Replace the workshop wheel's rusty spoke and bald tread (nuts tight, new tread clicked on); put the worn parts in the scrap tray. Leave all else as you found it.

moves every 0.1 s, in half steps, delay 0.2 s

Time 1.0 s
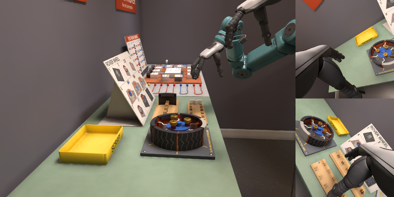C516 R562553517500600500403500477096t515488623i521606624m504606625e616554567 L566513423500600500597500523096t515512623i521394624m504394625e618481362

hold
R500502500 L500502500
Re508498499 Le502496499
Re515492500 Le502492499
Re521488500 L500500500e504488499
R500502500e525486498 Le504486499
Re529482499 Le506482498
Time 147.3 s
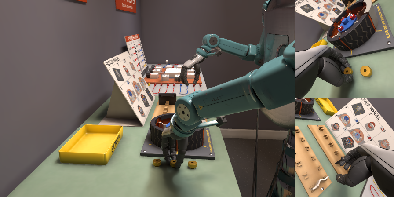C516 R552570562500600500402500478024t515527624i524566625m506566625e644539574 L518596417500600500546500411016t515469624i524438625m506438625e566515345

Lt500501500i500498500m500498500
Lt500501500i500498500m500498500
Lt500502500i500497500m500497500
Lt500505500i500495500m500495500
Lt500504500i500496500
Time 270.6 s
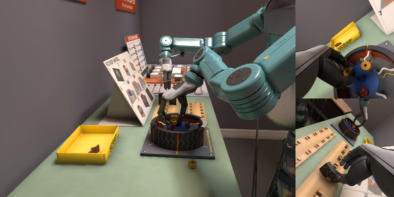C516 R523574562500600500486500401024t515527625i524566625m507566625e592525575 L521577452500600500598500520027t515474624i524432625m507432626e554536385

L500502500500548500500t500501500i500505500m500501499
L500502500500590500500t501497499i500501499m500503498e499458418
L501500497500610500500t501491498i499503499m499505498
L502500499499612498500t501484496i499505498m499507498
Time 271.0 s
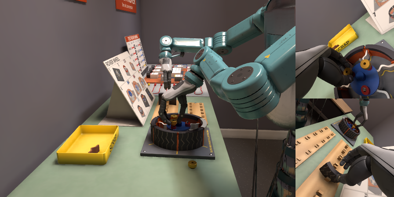C516 R523574562500600500486500401024t515527625i524566625m507566625e592525575 L520577452500600499600500504020t515472624i524437626m507437626e554534381

L502500499501612497500t500485496
L502500499501610497500t500485496i499508498m500508497e485428461
L500500500502598499500
L497500499502586499500m500509497
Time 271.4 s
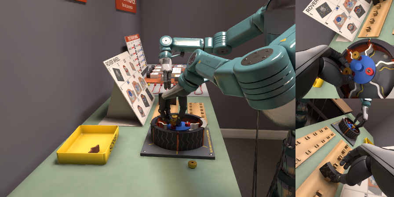C516 R523574561500600500486500401024t515527625i524566625m507566625e592525575 L521577452500600498572499431017t516469624i524437625m506437625e554523365

L497500499501582497500
L497500499500582500500
L498500501500584500500
L498500501500590500500
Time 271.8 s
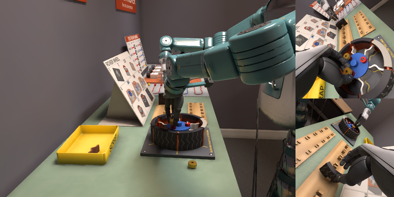C516 R523574562500600500486500401024t515527625i524566625m507566625e592525575 L521577452500600499515499401017t515469624i524438625m506438625e549512364

L500500500500602500500
L500500500500610500500
L500500500499614498500e469492613
L501500502497616499500t499486496m500508497
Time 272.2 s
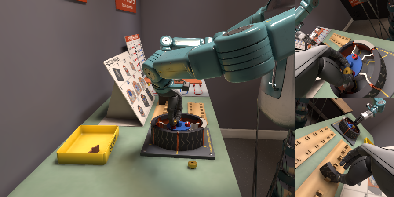C516 R523574561500600500486500401024t515527625i524566625m507566625e592525575 L520577452499600500451500413017t516469624i524437625m506438626e545514375

L501500502498616501500e485478623
L501500502498614501500
L500500500496614501500
L501500502496614501500e508482584
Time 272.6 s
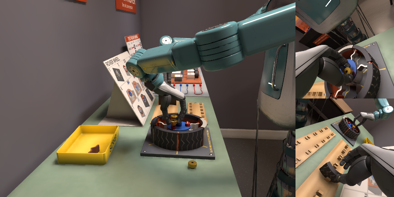C516 R523574561500600500487500401024t515527625i524566625m507566625e592525575 L520577452500600502403500476017t516470624i524438625m506438626e540512399

L501500502498616501500
L501500502498594501500
L501500502498552501500
Lt498486495
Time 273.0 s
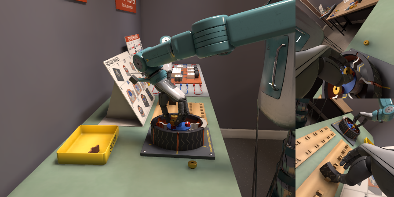C516 R523574561500600500487500401024t515527625i524566625m507566625e592525575 L520577452501600502416500555017t516470624i524438625m506438626e541509416

hold
hold
L500500500499498503500t499492498i499504499m500504498
L500500500499496503500t500499500i500501500m500501500
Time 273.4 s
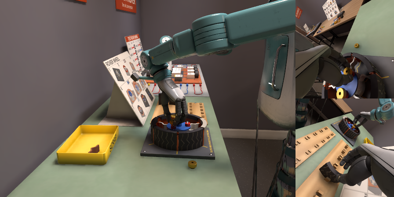C516 R523574561500600500487500401024t515527625i524566625m507566625e592525575 L520577452501600501431500572017t515470624i524438625m506438626e541508417

L501500502500496500500t501501500i500499500m500499500
L501500502500488500500t501501500i500498500m500499500
L500500500500452500500t500502500i500498500m500498500
L499500498500412500500t500503500i500497500m500498500e497510470
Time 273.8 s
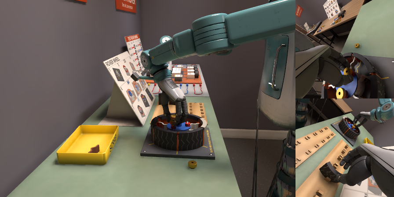C516 R523574561500600500486500401024t515527625i524566625m507566625e592525575 L520577452500600501429500571019t515471624i524437626m506436626e541508417

L499502498500392500500t500504500i500496500m500496500
L499500498500388500500t500502500
L499500498500386500500e495512401
L499500498502386499500m500499499
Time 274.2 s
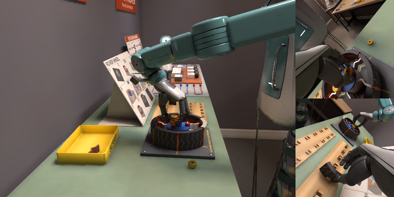C516 R523574562500600500486500401024t515527625i524566625m507566625e592525575 L520577452500600500403499525025t515474624i524433626m506434626e541510412

L502500499502386499500
L502500499502388499500i499501500e519506383
L502500499502388499500
L501500497500390500500
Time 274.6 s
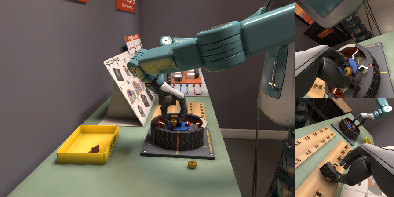C516 R523574561500600500486500401024t515527625i524566625m507566625e592525575 L520577452499600500416499446028t515475624i524431626m506432625e541513390

L502500499501400502500e525484421
L502500499503414501500
L503500501503422501500i501498500
L503502501502424499500
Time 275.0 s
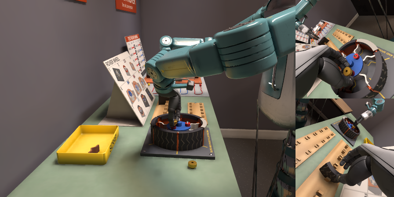C516 R523574561500600500486500401024t515527625i524566625m507566625e592525575 L520577452499600498479498402027t515475624i523433625m506431625e546511370

L503500501502424499500e517516480
L503500501502422499500
L500500500500412500500
L498500501501402502500
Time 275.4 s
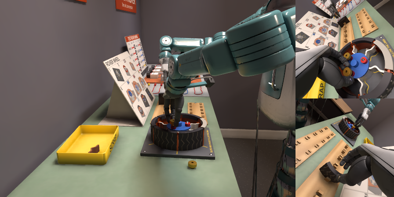C516 R523574562500600500486500401024t515527625i524566625m507566625e592525575 L521578452500600499534499406028t515475624i524431625m506431625e549510363

L496498501501392502500i499500500
L498498501501386502500e495556569
L498500501499386503500
L498500501498390501500
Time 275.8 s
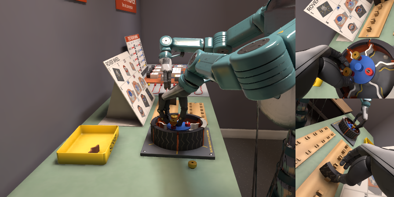C516 R523574561500600500486500401024t515527625i524566625m507566625e592525575 L521577452501600500586499449028t515475624i524431625m506431625e552522367

L503500501498426501500
hold
hold
hold
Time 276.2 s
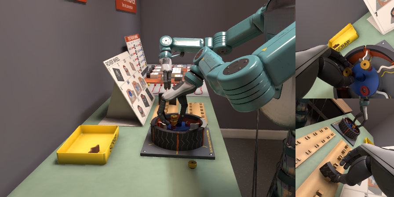C516 R523574562500600500486500401024t515527625i524566625m507566625e592525575 L520577452500600501598500518028t515475624i523431625m506431625e551531383

hold
Lt500495500i500505500m500504500
L500502500499504498500
Li500505500m500504500
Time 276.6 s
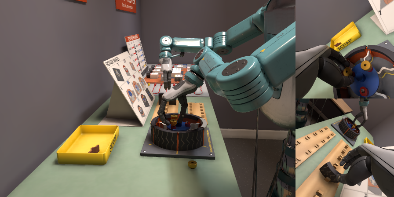C516 R523574562500600500486500401024t515527625i524566625m507566625e592525575 L521577452500600500598500520028t515475624i523431625m506431625e551532384

L499500498500512500500t500496500i500506500m500505500
L499500498500548500500t500499500i500501500m500501500e497474453
L500500500500588500500t500494498i500503499m500502499
L499500498500610500500t500488496i499505498m500504498
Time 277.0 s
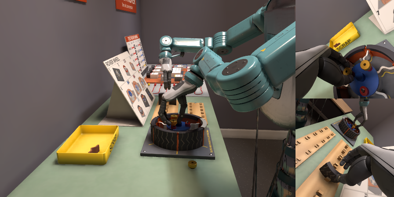C516 R523574562500600500486500401024t515527625i524566625m507566625e592525575 L521577452500600499599500516020t515471625i524436626m506436625e551531383

L499500498502614499500t500484495i499507497m500506497e505442418
L500500500501612497500t500486496
L500500500501610497500t500486496i499508498m500506498e487428466
L500498500502596499500
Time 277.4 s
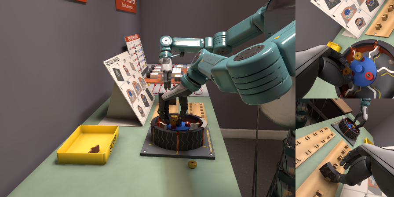C516 R523574561500600500487500401024t515527625i524566625m507566625e592525575 L521578452500600499585499447017t516469624i524437625m506437625e552521367

L499498498502582499500
L497498499502574499500
L498498501502574499500
L498498501500576500500
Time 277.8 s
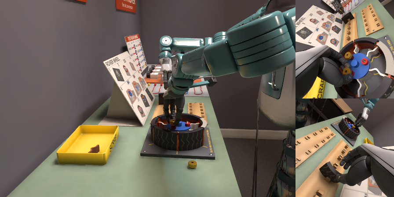C516 R523574561500600500486500401024t515527625i524566625m507566625e592525575 L521578452500600499531499405017t516469624i524438625m507436625e549509364

L498498501500580500500
L499500503500592500500
L499500503500606500500
L501498502500614500500
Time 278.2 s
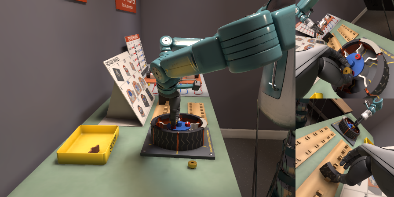C516 R523574561500600500487500401024t515527625i524566625m507566625e592525575 L520578452499600499469499405017t517469624i524437626m507437625e545511373

L501498502500614500500e476496615
L501500502497614499500
L501498502498616501500
L501498502498616501500
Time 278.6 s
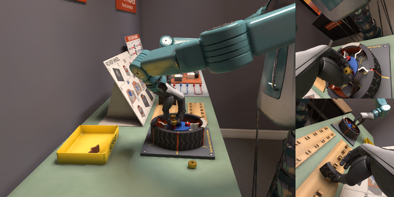C516 R523574561500600500486500401024t515527625i524566625m507566625e592525575 L520578452499600501415500448017t517469624i524437626m507437625e541512389

L501498502498614501500t498486496e507484594
L501498502496614501500
L503498501496610501500
L503498501496574501500
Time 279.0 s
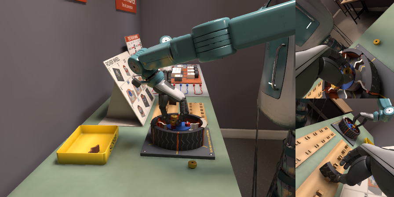C516 R523574561500600500487500401024t515527625i524566625m507566625e592525575 L520578452500600502407500536017t516469624i524437626m507437625e541509415

L503498501498532501500
hold
hold
L503498501498498501500t499488497i499506498m500505498
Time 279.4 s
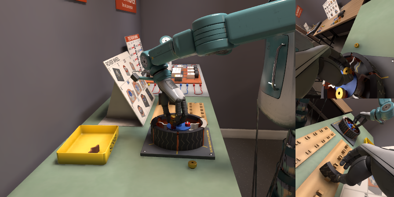C516 R523574561500600500486500401024t515527625i524566625m507566625e592525575 L520578452501600501431500572017t516469624i524438626m507437625e541508417

L503498501500496500500t500496499i500502499m500502499
L503500501500496500500t500501500i500499500m500499500
L500500500500488500500t500501500i500499500m500499500
L500498500500450500500t500501500i500498500m500498500e497502490
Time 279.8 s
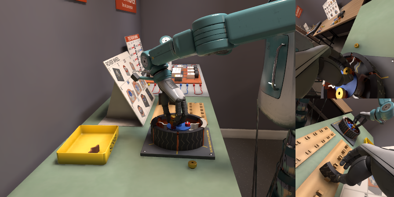C516 R523574561500600500487500401024t515527625i524566625m507566625e592525575 L520578452500600501430500571018t516470624i524437625m507436625e541508417

L500500500500412500500t500502500i500498500m500498500
L499500498500392500500t500503500i499497500m500496500
L499500498500388500500m500498500e491512421
L499500498500386500500i500497500
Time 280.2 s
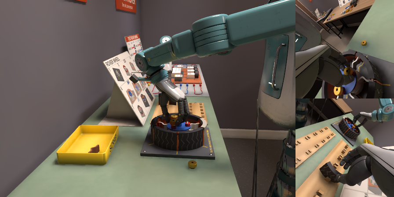C516 R523574562500600500486500401024t515527625i524566625m507566625e592525575 L520577453500600501410500544022t516472624i525435626m507434625e541509415

L499500498500386500500t499501500
L501500497502386499500i500499500e510508379
L501500497502388499500
L501500497502388499500m500499500
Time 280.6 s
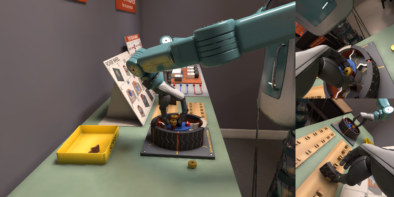C516 R523574561500600500486500401024t515527625i524566625m507566625e592525575 L520578452499600500407499464027t516474624i524431626m507432625e540512396

L502500499503390501500e527490401
L502500499503402501500
L503500501502416499500
L503502501502424499500
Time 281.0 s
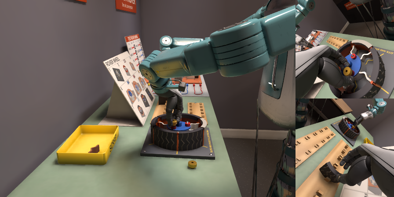C516 R523574561500600500486500401024t515527625i524566625m507566625e592525575 L520578452499600499462499407027t515474624i524433625m507432625e545511373

L503502501502426499500
L503500501502426499500i500497500
L501498502500426500500i500499500
L500500500500416500500
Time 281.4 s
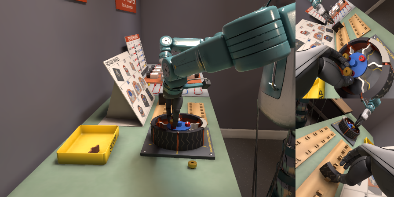C516 R523574561500600500486500401024t515527625i524566625m507566625e592525575 L521578452499600499519499402028t515474624i524432626m507431625e548508364

L498500501500402500500i500501500
L496498501501394502500
L496498501501388502500
L498500501501386502500
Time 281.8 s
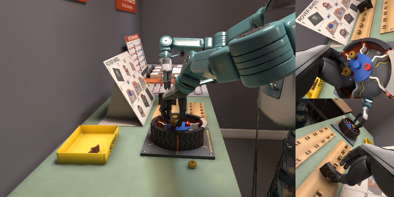C516 R523574561500600500486500401024t515527625i524566625m507566625e592525575 L521578452501600499572499430028t515474624i524431626m507431625e550516364

L500502500498386501500e493552597
L502500499498418501500
L502500499496462501500
hold
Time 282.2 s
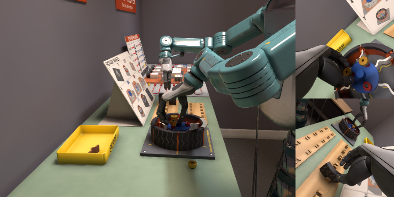C516 R523574561500600500486500401024t515527625i524566625m507566625e592525575 L520577452501600501600499504028t515475624i524432625m507431625e550528379

hold
hold
L500500500500504500500t500496500i500504500m500503500
L500500500t500495500i500505500m500505500
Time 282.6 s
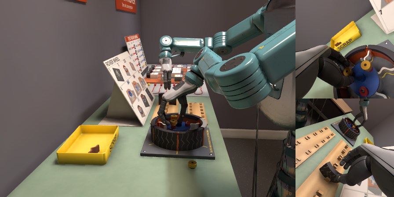C516 R523574561500600500487500401024t515527625i524566625m507566625e592525575 L521577452500600500598500521028t515475624i524432625m507431625e550530384

L500500500500504500500t500495500i500505500
L500500500500512500500t500495500i500505500m500505500
L500500500500550500500t500501500i500501500m500502500
L500500500499590498500t500494498i500503499m499502499e502458422
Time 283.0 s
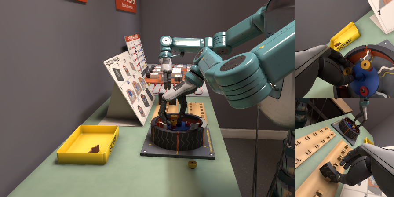C516 R523574561500600500486500401024t515527625i524566625m507566625e592525575 L521577452500600499598500517020t515471625i524436626m507436625e550529383

L500502500499610498500t501488496i499505498m499504498
L500500500502612499500t501483494i499508497m499506497
L500500500502608499500e503440442
L500500500501602497500t501485496m500506498e488426468
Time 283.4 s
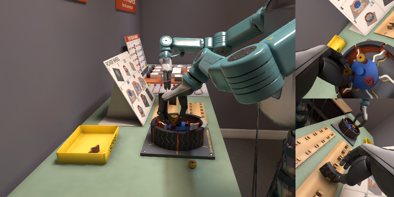C516 R523574561500600500486500401024t515527625i524566625m507566625e592525575 L521578452500600498594499465018t516470624i524437625m506437625e550523371

L500500500501590497500
L500498500502578499500
L498498501502570499500
L498500501500570500500
